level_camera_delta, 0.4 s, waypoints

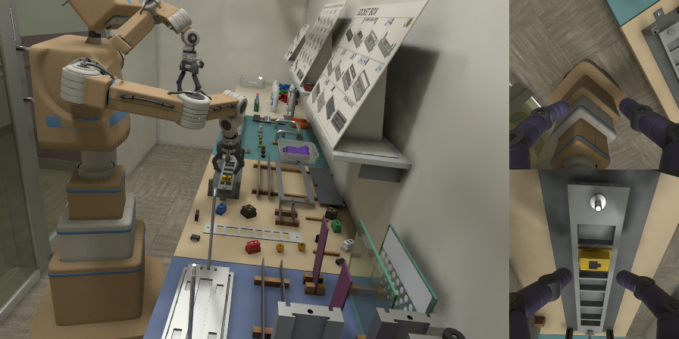R -39 562 1235, 1 95 31, -100 0 1, 44, tips 0 -31 146, 0 30 146. L -249 345 1503, 0 100 0, 85 0 -52, 50, tips 0 34 146, 0 -33 147. Base. Camera 627, 5 40 91, 99 -12 0

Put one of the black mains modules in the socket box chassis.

R455380408481532508501t500500500i500500500 L500500500500500500501t500500500i500500500
